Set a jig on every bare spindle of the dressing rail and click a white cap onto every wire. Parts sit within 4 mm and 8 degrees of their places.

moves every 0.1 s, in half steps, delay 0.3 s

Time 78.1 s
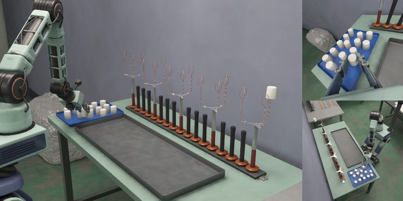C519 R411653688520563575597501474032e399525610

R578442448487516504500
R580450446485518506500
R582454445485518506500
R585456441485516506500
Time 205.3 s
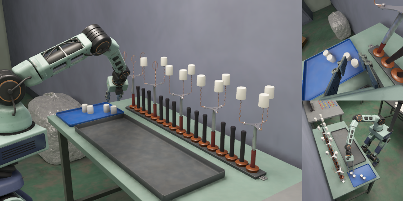C519 R447651713477571567595500532046e447554594

R500524498502502498500
R500518500
R500510500500500500500
hold
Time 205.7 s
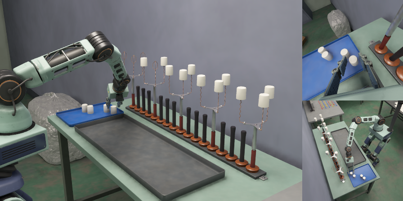C519 R447659713477571567595500532046e448560595

hold
R500500500500500500460
R500500500500500500460
R500500500500500500460
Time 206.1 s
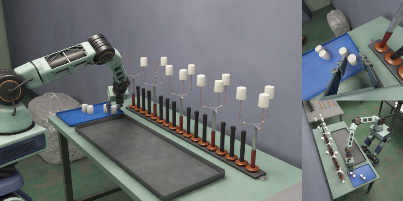C519 R447662713478571567595500532046e449563595

R500500500500500500466
hold
hold
R500480500
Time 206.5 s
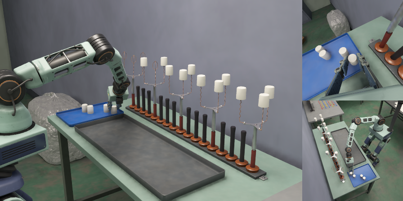C519 R447662713478571567595499532032e449563595

R500456498
R503426494500502500500
R506404491500506500500
R513396480498518502500
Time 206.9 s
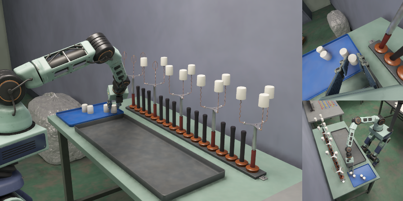C519 R447659713478570567595499532031e449561594

R524400467498528502500
R531412459500532500500
R534424455500536500500
R534434453500538500500
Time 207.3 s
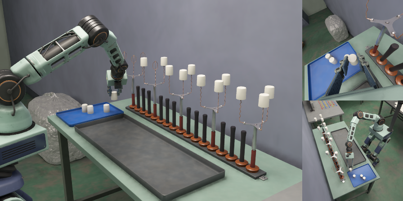C519 R450638709485571569598500522031e445545590

R537440451498540500500
R537442451498538500500
R538442452498538500500
R544440453498538500500
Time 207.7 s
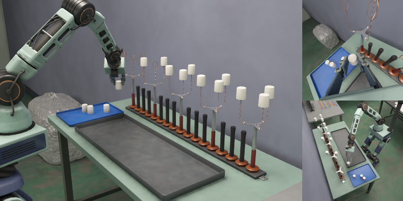C519 R457621699505570571600500494031e435525581

R550434454498538500500
R556428455498538500500
R562422458498536500500
R565420462498526500500
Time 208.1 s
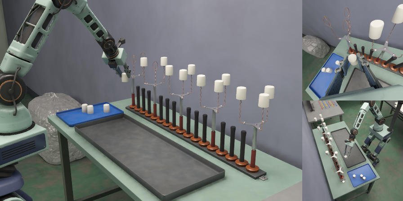C519 R466608688525571566594500465031e418510577

R570418469500516498500
R576420472500508498500
R575424476500506500500
R577436478500514500500
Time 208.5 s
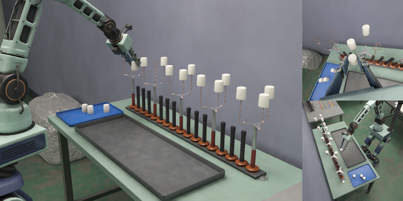C519 R480590678539571559583500445031e401503578

R570456479500522500500
R545488487500516498500
R521514493498508498500
R506516499
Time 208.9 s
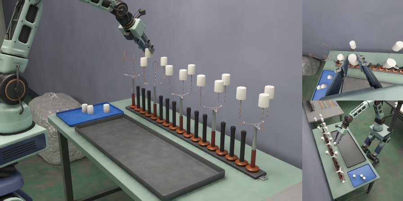C519 R496575673544571555578501438031e402503577

hold
hold
R500500500
hold
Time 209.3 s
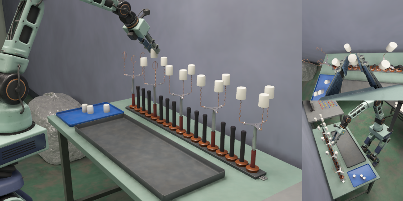C519 R500576671547571552574500433031e403505579

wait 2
R505512497502500498500
R507524495504500499500
R505536495
R503540496
